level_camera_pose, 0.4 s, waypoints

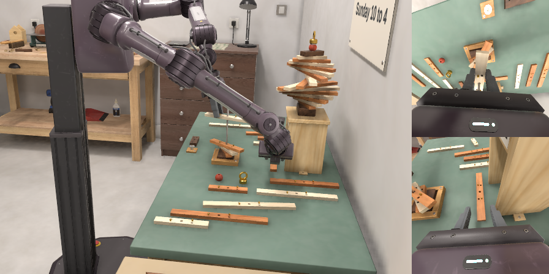R 256 572 1367, 13 59 80, 99 0 -16, 44. L 56 451 1483, 23 97 -11, 44 0 90, 23. Base. Camera 627, 1 34 94, 100 -2 0
R564643592513559580599500484044 L514613621523597489544500590023 B500500500

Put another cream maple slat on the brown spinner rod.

L514632621523597489544500590000
